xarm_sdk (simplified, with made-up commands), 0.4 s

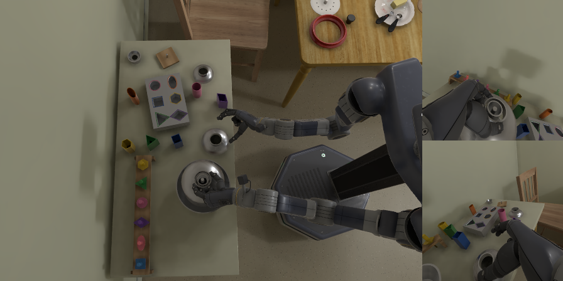R 485 -329 127, 78 8 -63, 10 -99 0, 87, tips 15 -5 125, 24 98 126, 6 97 126, -10 40 66, -21 39 60. L 638 -142 268, 25 -77 -58, -95 -31 0, 35, tips 13 -11 124, 13 -78 125, 6 -45 63, -10 -43 56, -22 -42 51. Base. Camera 675 33 1499, -8 -24 -97, -95 31 1
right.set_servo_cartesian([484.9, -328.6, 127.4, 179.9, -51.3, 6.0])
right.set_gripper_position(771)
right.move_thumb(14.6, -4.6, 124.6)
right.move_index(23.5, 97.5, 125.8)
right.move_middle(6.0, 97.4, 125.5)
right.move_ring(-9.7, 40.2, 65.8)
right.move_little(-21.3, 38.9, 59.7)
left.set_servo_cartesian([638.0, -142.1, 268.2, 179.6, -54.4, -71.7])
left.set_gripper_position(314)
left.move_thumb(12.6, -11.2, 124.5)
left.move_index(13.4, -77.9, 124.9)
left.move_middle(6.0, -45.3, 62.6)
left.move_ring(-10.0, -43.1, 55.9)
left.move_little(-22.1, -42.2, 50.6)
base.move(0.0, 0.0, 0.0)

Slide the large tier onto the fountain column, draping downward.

right.set_servo_cartesian([484.8, -328.6, 127.6, 179.8, -51.3, 6.1])
right.set_gripper_position(770)
right.move_thumb(14.7, -4.5, 124.6)
right.move_index(23.5, 97.1, 125.7)
right.move_middle(5.9, 97.6, 125.5)
right.move_ring(-9.8, 40.2, 65.7)
right.move_little(-20.7, 39.3, 59.9)
left.set_servo_cartesian([638.0, -141.5, 214.4, 179.6, -54.4, -71.8])
left.set_gripper_position(179)
left.move_thumb(17.6, -44.1, 117.4)
left.move_index(18.3, -45.9, 116.1)
left.move_middle(6.0, -45.3, 62.5)
left.move_ring(-10.1, -43.3, 55.8)
left.move_little(-21.7, -42.2, 50.5)
